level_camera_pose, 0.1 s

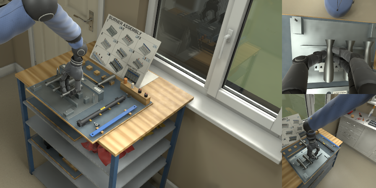R -247 1173 1438, -19 98 -7, -73 -10 68, 15, tips 0 -18 176, 15 17 178, -15 22 178. Base. Camera 2131, 7 62 78, 99 -12 0
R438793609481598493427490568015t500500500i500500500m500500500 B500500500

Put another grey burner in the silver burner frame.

R438793609481598493427490568000t500507497i500494498m500494498
